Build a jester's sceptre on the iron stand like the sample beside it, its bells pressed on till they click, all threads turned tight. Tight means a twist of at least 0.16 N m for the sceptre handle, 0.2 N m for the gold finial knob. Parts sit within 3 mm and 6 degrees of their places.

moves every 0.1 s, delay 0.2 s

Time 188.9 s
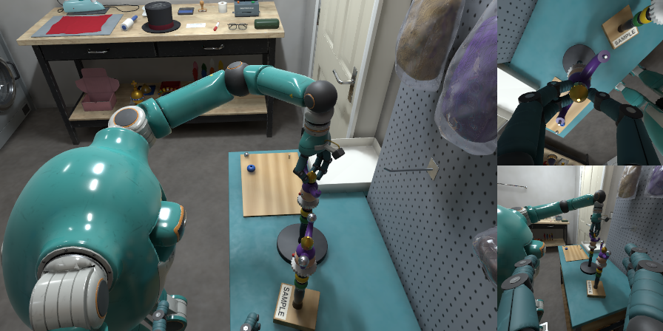C541 R482633316527508596596487474126t500425646i512574647m488574647e434695268 L539659424501600499414501449018t500518645i512482647m488484646e492618481

L500500501500559500500
L500501501500556500500t500492497i500509496m500505498e500502501
L500501501500544500500t500497499i500503499m500502499
L500500501500528500500t500501500i500499500m500499500
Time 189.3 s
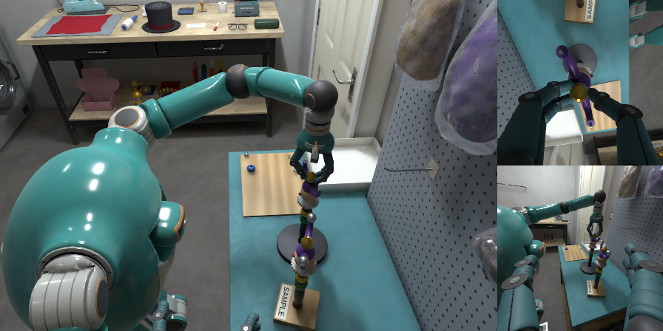C541 R483633316527508596596487474126t500425646i512574647m488574647e434695268 L539659424501600499406501533018t500518645i512482646m488484646e493620481

L500500500500513500500t500502500i500498500m500498500
L500501500500501500500t500504500i500497500m500497500
L500501500500491500500t500505500i500497500m500496500
L499500500500481500500i500496500m500494500
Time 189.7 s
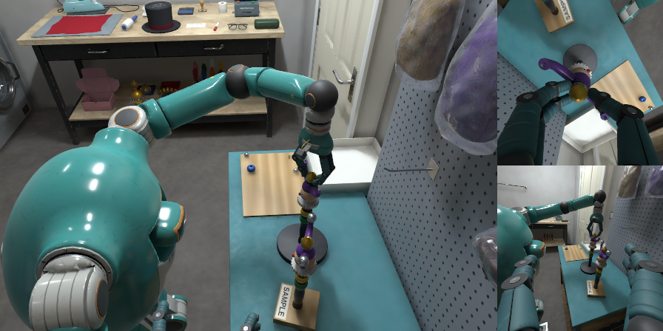C541 R482633316527508596596487474126t500425646i512574647m488574647e434695268 L539659424501600499423501564022t500520645i512480647m488482646e493620481

L499499500500466500500t500503500i500498500
L499499499500453500500m500497500
L500500499500447501500
L500500499500446501500
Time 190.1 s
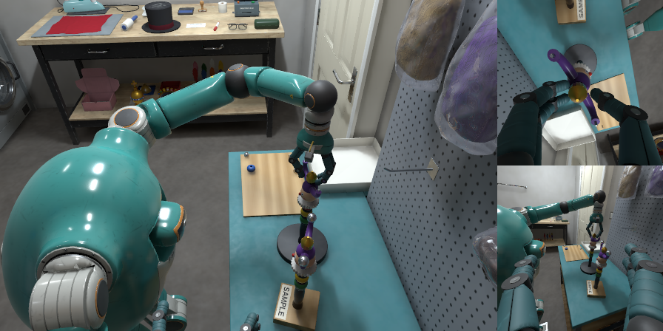C541 R482633316527508596596487474126t500425646i512574647m488574647e434695268 L539659424501600499405501530031t500524645i512476647m488476647e493620481

L500499498500446500500
L500499498500446500500
L500500499499446500500e498492500
L501500499499446500500
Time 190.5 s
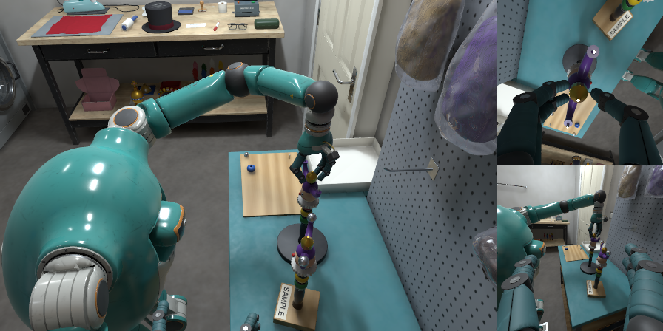C541 R482633316527508596596487474126t500425646i512574647m488574647e434695268 L539659423501600500413501452031t500525645i512476647m488476647e493618480

L501499500500446500500
L501500500500445501500
L501500500500446500500
L501499500500446500500
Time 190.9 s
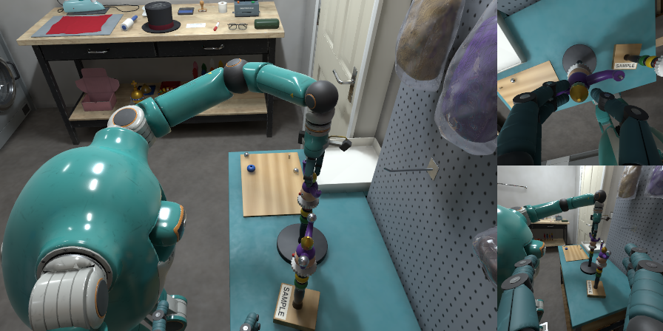C541 R482633316527508596596487474126t500425646i512574647m488574647e434695268 L539659423501600500475500403031t500525645i512476647m488476647e492616480

L500499500499446500500
L500500500499446500500
L501500501500445501500e498492499
L501500501500445501500
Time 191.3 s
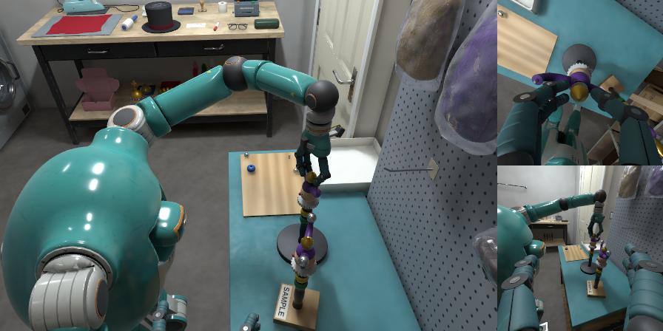C541 R482633316527508596596487474126t500425646i512574647m488574647e434695268 L539658423501600499553499415031t500525645i512476647m488476647e491614480

L500500500500445500500
L500499500500446500500
L500500501499446500500
L500500501499446500500
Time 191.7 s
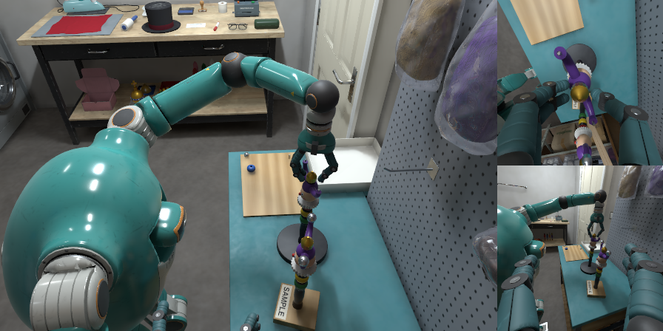C541 R482633316527508596596487474126t500425646i512574647m488574647e435695267 L540658423501600500598499481031t500525645i512476647m488476647e491611480

L500500501500446501500
L500500500500446501500e497490497
L500500500500446501500
L499499500500448500500t500497500i500504500m500504500
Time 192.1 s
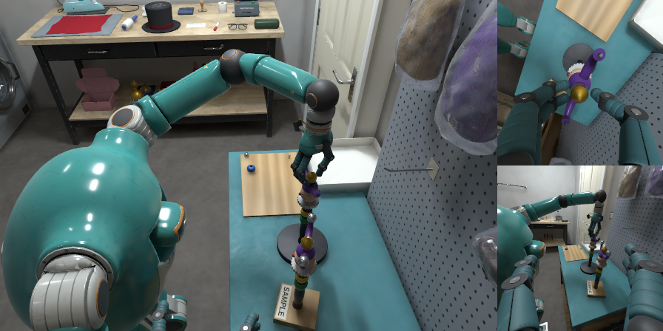C541 R482633316527508596596487474126t500425646i512574647m488574647e435695268 L540659424501600499582500558031t500525645i512476647m488476647e490609480

L499502500499460500500t500496500i500505500m500505500
L500500500499474500500
L500500501500486500500t500496500i500505500m500505500
Lt500496500m500504500
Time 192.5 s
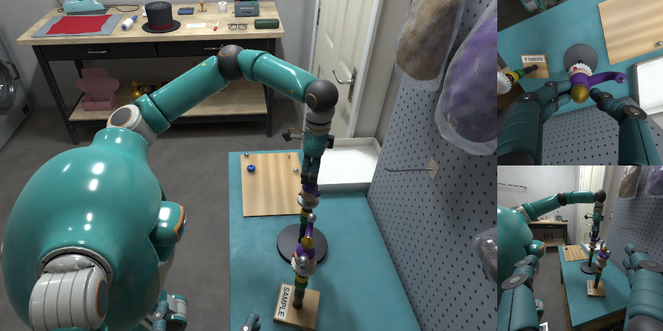C541 R482633316527508596596487474126t500425646i512574647m488574647e434695268 L539659424501600499529501596025t500522645i512480647m488479647e488605479

Lt500498500i500502500m500502500
Lt500494498i500505498m500505498
L500500500500502500500t500489496i500508497m500508497
L500500500500509500500t500488495i500509496m500509496
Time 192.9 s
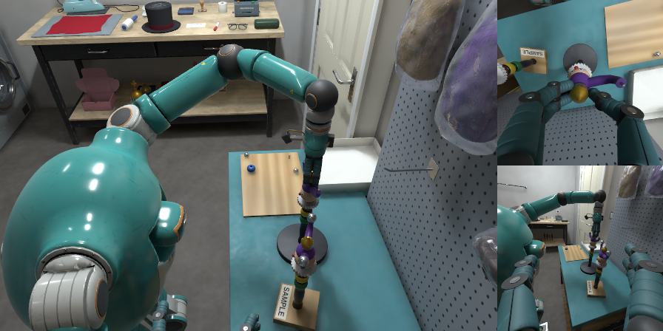C541 R482633316527508596596487474126t500425646i512574647m488574647e434695268 L539658424501600499521500598021t500520645i512482647m488482647e488605479

L500500500500519500500t500488496i500510497m500510497
L500500500500534500500
L500499499500547500500
L500500499501553500500i500509497
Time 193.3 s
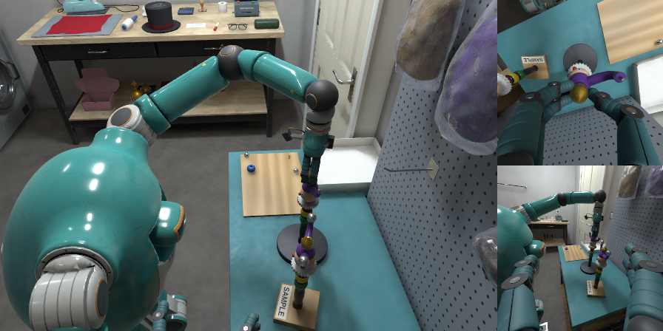C541 R482633316527508596596487474126t500425646i512574647m488574647e434695268 L540659424501600499541500591018t500518645i512483646m488483646e488606480

L500500499501554499500
L500500499500554499500
L500500499500555500500e501503500
L500500499500555500500
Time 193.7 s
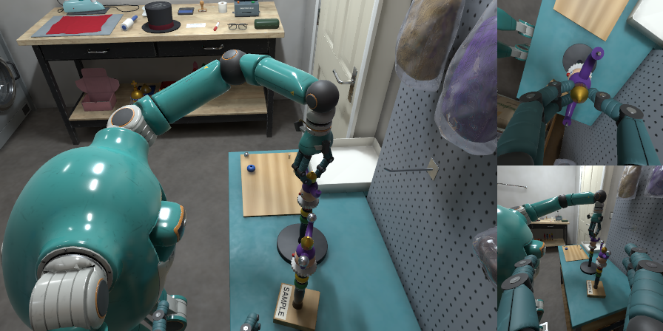C541 R482633316527508596596487474126t500425646i512574647m488574647e434695268 L540659424501600499593499536018t500519645i512484646m488484646e490609480

L500500499500554499500
L499500499500554499500
L499500499501555500500
L499500499501555500500
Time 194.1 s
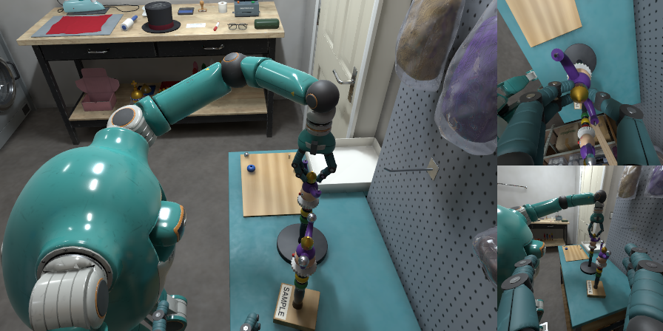C541 R482633316527508596596487474126t500425646i512574647m488574647e434695268 L540659423501600499590499457018t500519645i512484646m488484646e491611480

L499500499500555500500
L499500500500554499500
L499500500500554499500
L499500500500555500500
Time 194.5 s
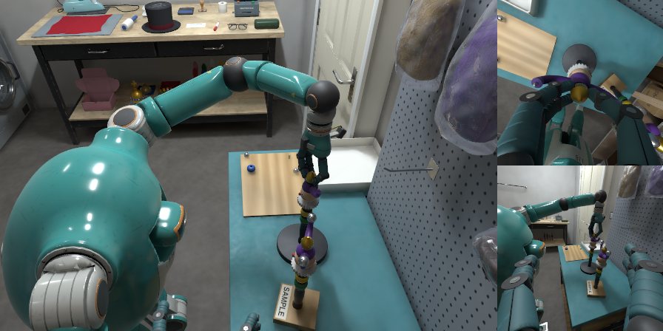C541 R482633316527508596596487474126t500425646i512574647m488574647e434695268 L540659423501600499530499405018t500519645i512484646m488484646e492614480

L499500500500554500500e501502500
L499500500500554499500
L499500500500554499500
L499500500501555500500
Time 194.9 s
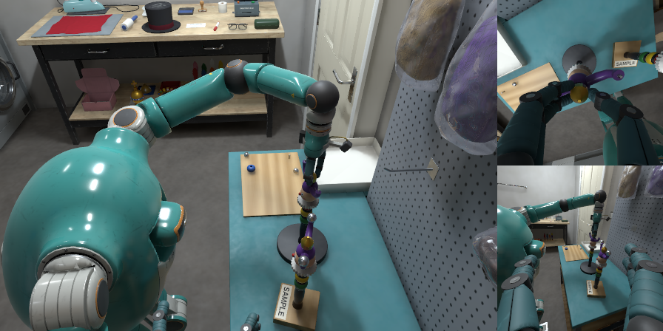C541 R483633316527508596596487474126t500425646i512574647m488574647e434695268 L539659423501600499452499413018t500519645i512484646m488484646e492616480

L499500500501555500500
L499500501500555500500
L499500501500554500500
L499500501500554499500
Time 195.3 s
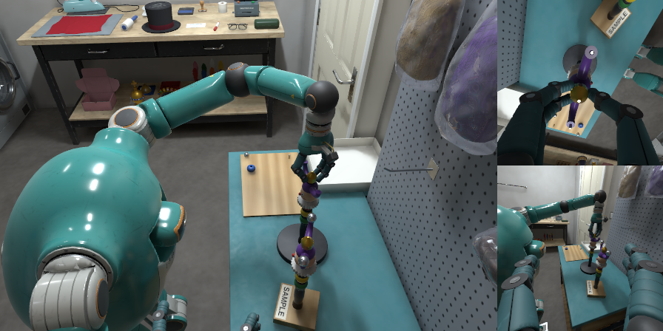C541 R482633316527508596596487474126t500425646i512574647m488574647e434695268 L539659423501600499403501476018t500519645i512484646m488483646e493618480

L500500501500552499500t500491497i500507498m500507498
L500500501500540500500t500497499i500502499m500502499
L500500500500527500500t500501500i500499500m500499500e500498499
Lt500502500i500498500m500498500
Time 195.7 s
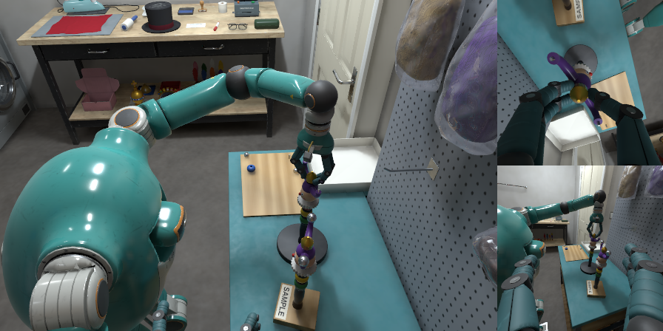C541 R482633316527508596596487474126t500425646i512574647m488574647e434695268 L539659424501600499414501551018t500518645i512483646m488483647e493621480

L500500500500501500500t500503500i500497500m500497500
L500500500500491500500t500504500i500496500m500496500
L500500500500480500500t500504500i500495500m500495500
L500500500500465500500
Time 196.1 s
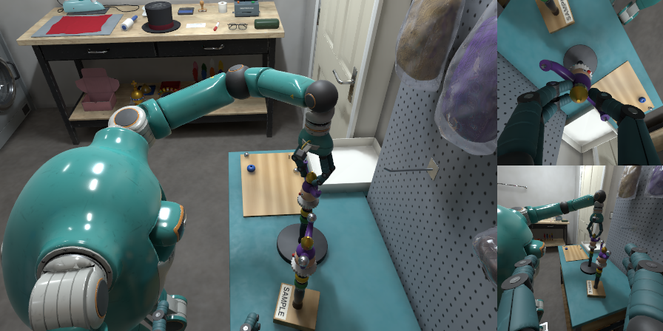C541 R482633316527508596596487474126t500425646i512574647m488574647e434695268 L539659424501600499421501562024t500521645i512480647m488480647e493620480

L500500500500453500500
L500500499500448501500t500501500
L500500499500447501500
L500500499500445500500
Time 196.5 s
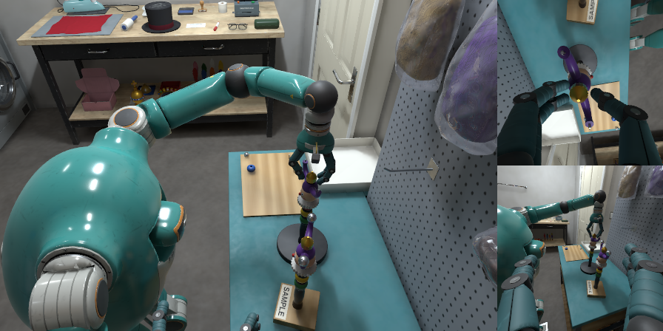C541 R482633316527508596596487474126t500425646i512574647m488574647e434695268 L539659424501600499401501510031t500524645i512476647m488476647e493619480

L500499500500445500500
L500500500499446500500
L501500499499446500500e498493501
L501500499500446500500
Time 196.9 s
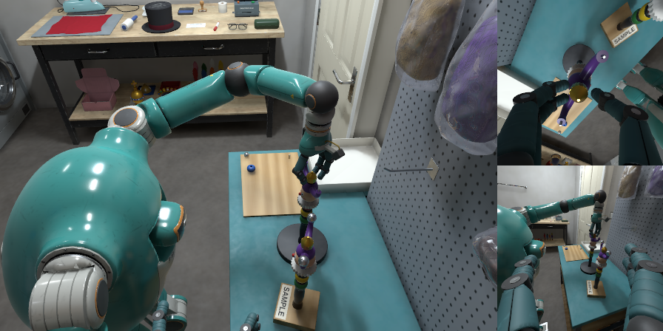C541 R482633316527508596596487474126t500425646i512574647m488574647e434695268 L539659423501600500424500435032t500525645i512476647m488476647e493618480

L500500500500445501500
L500499500500445500500
L501500500500446500500
L501500500499446500500
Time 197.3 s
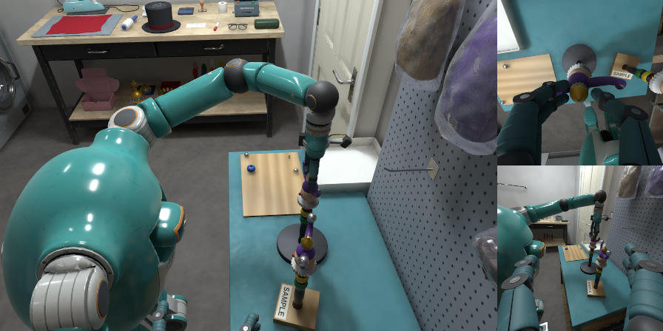C541 R482633316527508596596487474126t500425646i512574647m488574647e435695267 L539659423501600499496499400032t500525645i512476647m488476647e492615480

L500500501499446500500
L500500501500446501500e497491499
L500500500500446501500
L500499500500446500500
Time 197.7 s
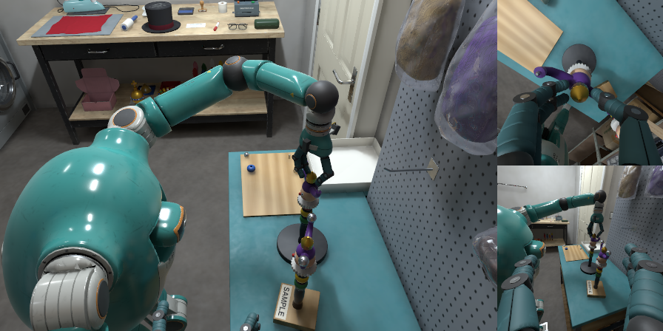C541 R482633316527508596596487474126t500425646i512574647m488574647e435695267 L540659423501600499569499428032t500525645i512476647m488476647e491614480

L501501501500446500500
L501500501499446500500
L500500501499445501500
L499500500500445501500
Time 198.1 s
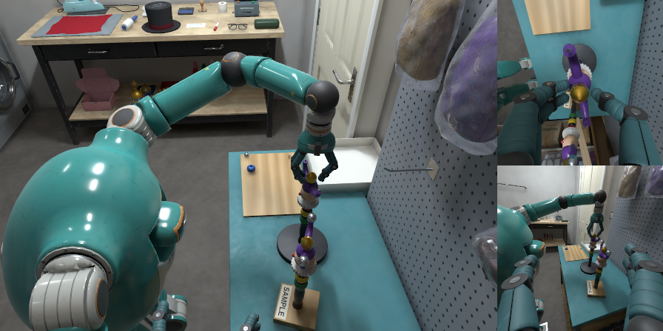C541 R482633316527508596596487474126t500425646i512574647m488574647e434695268 L540659423501600500600499500032t500525645i512476647m488476647e490610480

L500499500500446500500
L499500500500446500500e496490499
L499500501499448501500t500496500i500504500m500505500
L500500500499460500500t500495500i500505500
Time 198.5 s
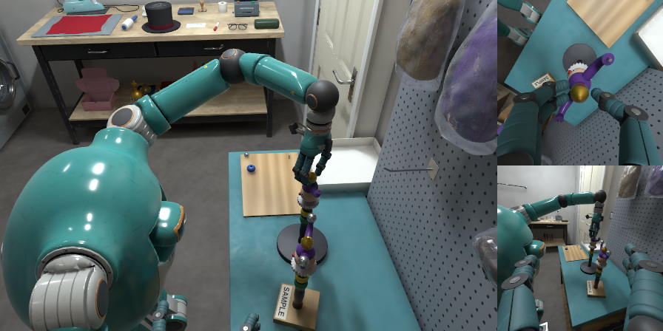C541 R482633316527508596596487474126t500425646i512574647m488574647e434695268 L540659424501600499568500573032t500525645i512476647m488476647e490608480

L500501500500474500500i500505500m500505500
L500499500500487500500t500495500i500505500m500505500
Lt500498499i500502499m500502499
L500500500t500494498i500504499m500505499
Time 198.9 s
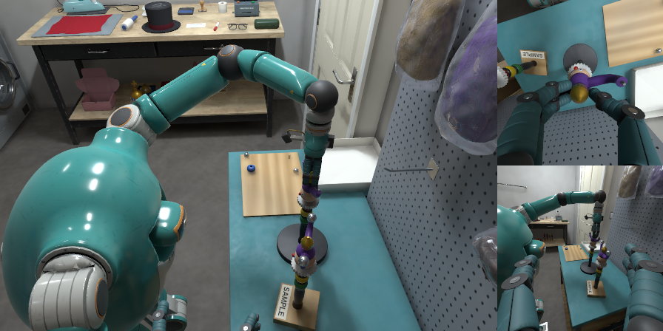C541 R482633316527508596596487474126t500425646i512574647m488574647e434695268 L539659424501600499522500597023t500521645i512480647m488481647e488605479

Lt500489496i500507497m500508497
L500500500500501500500t500488495i500508497m500509497
L500500500500509500500t500487495i500509497m500510496
L500499500500519500500t500488496m500510497
L500499499501534500500
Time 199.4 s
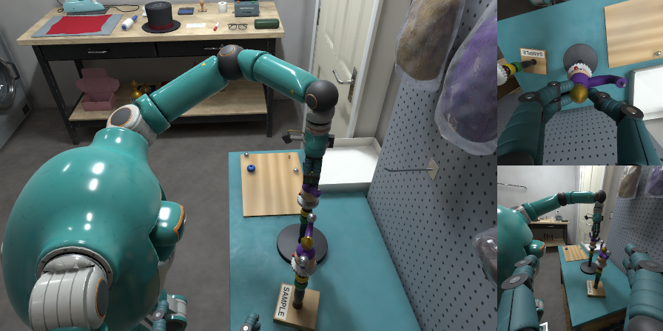C541 R482633316527508596596487474126t500425646i512574647m488574647e434695268 L540659424501600499523501597018t500518645i512483646m488483646e488605479

L500500499501547499500m500509497
L500500499500553500500
L500500499500555500500
L500500499500555500500
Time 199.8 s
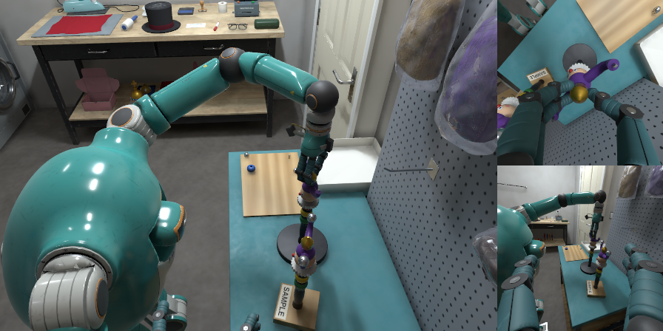C541 R482633316527508596596487474126t500425646i512574647m488574647e434695268 L540659424501600499571500570018t500518645i512483646m488483646e489607480

L500500499500554499500
L500500499500554499500e501502500
L499500499501555499500
L499500499501554500500
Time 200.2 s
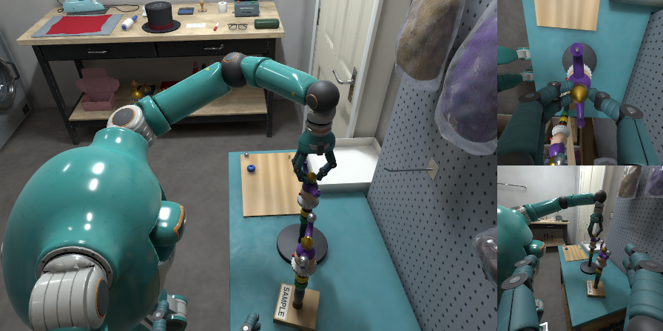C541 R482633316527508596596487474126t500425646i512574647m488574647e434695268 L540659423501600499600499496018t500518645i512483646m488483646e490611480

L499500499500554500500
L499500500500555500500
L499500500500555499500
L499500500500555499500
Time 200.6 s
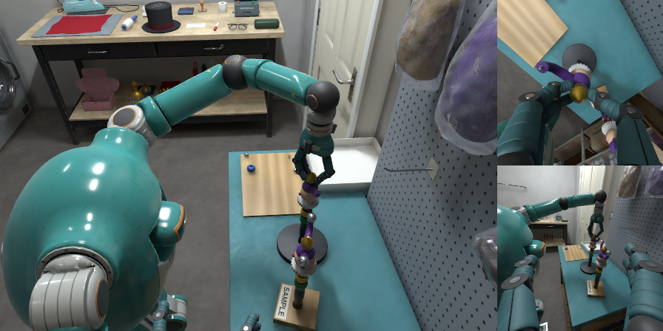C541 R483633316527508596596487474126t500425646i512574647m488574647e434695268 L540659423501600499566499425018t500518645i512483646m488483646e491613480

L499500500500554500500
L499500500501555500500
L499500500501555499500
L499500500500555499500
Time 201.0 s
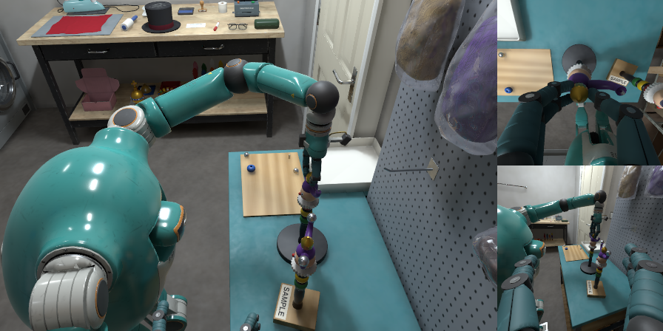C541 R482633316527508596596487474126t500425646i512574647m488574647e434695268 L540659423500600499490499400018t500518645i512483646m488483646e492616480

L499500500500555500500e500502501
L499500501500554500500
L499500501500554500500
L499500501500555499500
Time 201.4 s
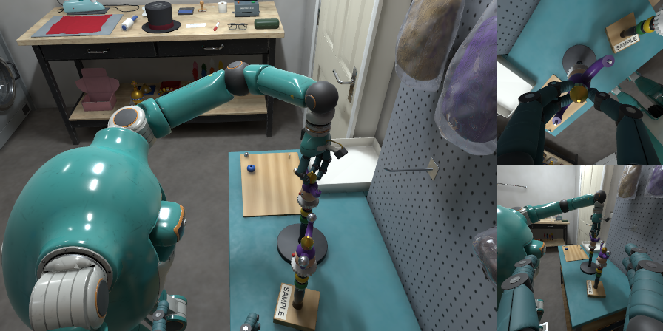C541 R482633316527508596596487474126t500425646i512574647m488574647e434695268 L539659423501600499421500439018t500518645i512483646m488483646e493618480

L500500501500555499500
L500500501501554500500
L500500500501552500500t500491497i500506498m500507498
L500500500500540500500t500497499i500502499m500502499
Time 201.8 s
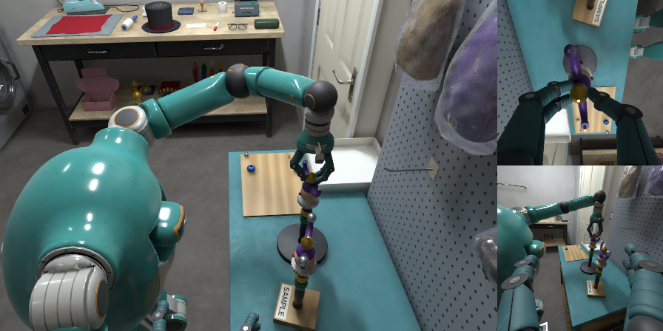C541 R482633316527508596596487474126t500425646i512574647m488574647e434695268 L539659424501600499401501516018t500518645i512483646m488483646e493620481

L500500500500526500500t500501500i500499500m500499500
L500500500500512500500t500502500i500498500m500498500
L500500500500501500500t500503500i500497500m500497500
L500500500500491500500t500504500i500496500m500496500
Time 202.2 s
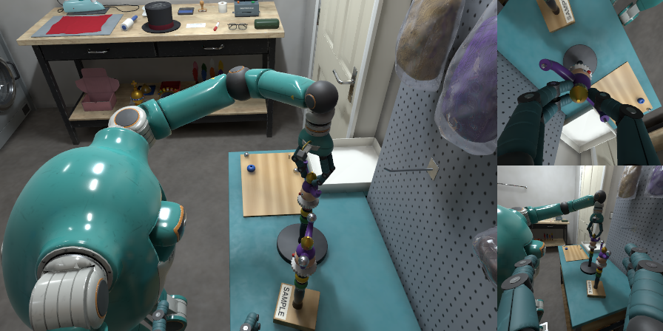C541 R482633316527508596596487474126t500425646i512574647m488574647e434695268 L539659424501600499423501563021t500519645i512482646m488482646e493621480

L500500500500481500500
L500500500500466500500t500503500m500497500e498494501
L499500500500453500500i500498500
L500499499500447500500
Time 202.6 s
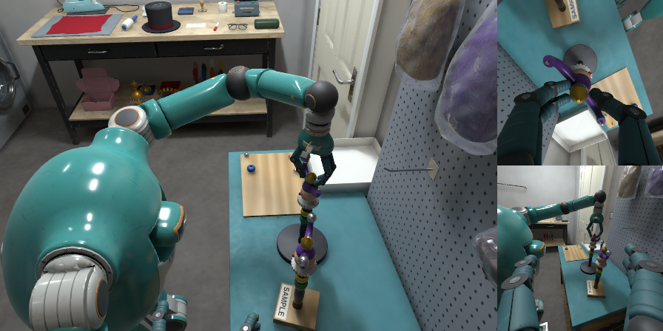C541 R482633316527508596596487474126t500425646i512574647m488574647e434695268 L539659424501600499411501546028t500523645i512478646m488478646e493621480

L500500499499446500500m500499500
L500500499499446500500
L500500500500446501500
L501500500500445501500
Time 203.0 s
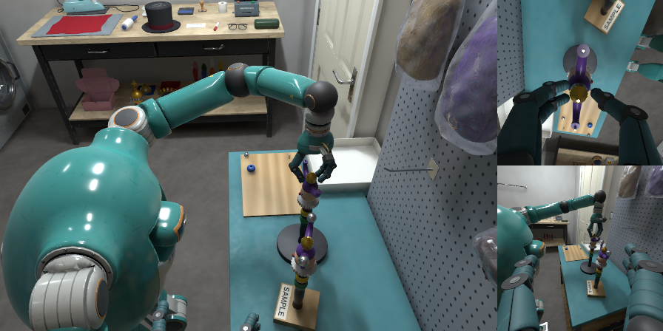C541 R482633316527508596596487474126t500425646i512574647m488574647e434695268 L539659423501600499404501471031t500525645i512477646m488476646e493619480

L501500499500445500500
L501500499500445500500e497491500
L500500500500446500500
L500499500499446500500
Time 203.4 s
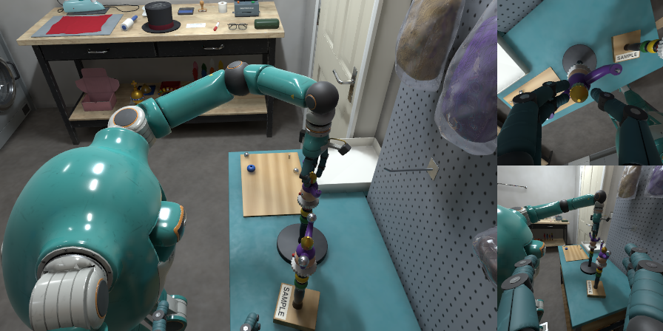C541 R482633316527508596596487474126t500425646i512574647m488574647e434695268 L539659423501600500456500410031t500525645i512476646m488476646e493617480

L500500500499446500500
L501500501500445501500
L501500500500446501500
L501500500500446500500
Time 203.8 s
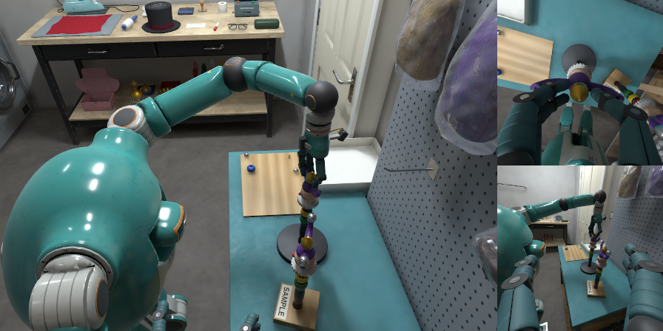C541 R482633316527508596596487474126t500425646i512574647m488574647e434695268 L539659423501600499535499406031t500525645i512476646m488476646e492614480

L500500501500446500500
L500500501500445500500
L500500501499445500500
L500500500499446500500e497491500
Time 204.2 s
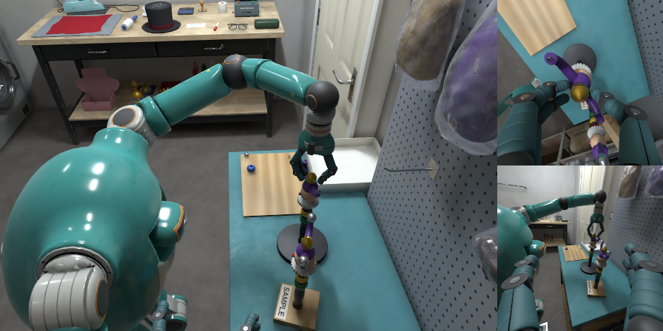C541 R482633316527508596596487474126t500425646i512574647m488574647e434695268 L540659423501600500592499461031t500525645i512476646m488476646e491612480

L500500500500446501500
L500499500500446501500
L500499500500445500500
L499500501499445500500
